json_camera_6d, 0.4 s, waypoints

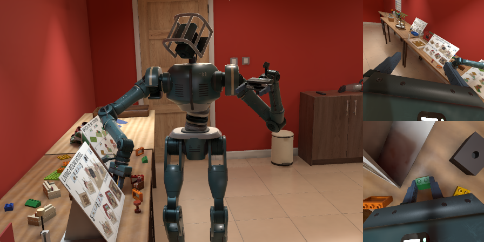R -296 314 1647, -20 98 -2, -72 -13 68, 31. L 298 -128 1606, -64 40 -66, -75 -15 64, 110. Base. Camera 672, -4 -97 -22
{"right": {"position": [-0.296, 0.314, 1.647], "rotation": [-0.660, -0.154, -0.735, -0.724, -0.131, 0.678], "gripper": 0.031}, "left": {"position": [0.298, -0.128, 1.606], "rotation": [-0.162, -0.904, -0.396, -0.752, -0.147, 0.642], "gripper": 0.110}, "base": [0.000, 0.000, 0.000]}

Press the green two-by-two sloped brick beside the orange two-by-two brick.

{"right": {"position": [-0.322, 0.270, 1.641], "rotation": [-0.626, -0.149, -0.766, -0.757, -0.123, 0.642], "gripper": 0.000}, "left": {"position": [0.298, -0.128, 1.606], "rotation": [-0.162, -0.904, -0.396, -0.752, -0.147, 0.642], "gripper": 0.110}, "base": [0.000, 0.000, 0.000]}
